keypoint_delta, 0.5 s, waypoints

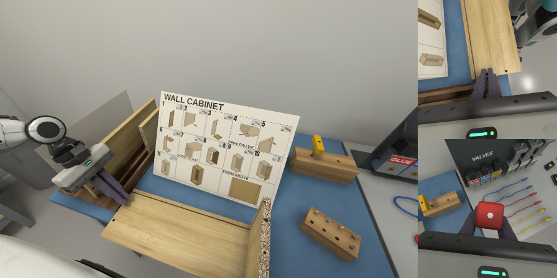R 531 228 166, 38 87 33, 65 0 -76, 42. L -259 465 244, 40 91 -14, -33 -1 -94, 6. Base. Camera 503, 0 68 74, 100 0 0

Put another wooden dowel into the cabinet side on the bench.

R500499500506501492494501507 L500502500495500486505500514 B500500500
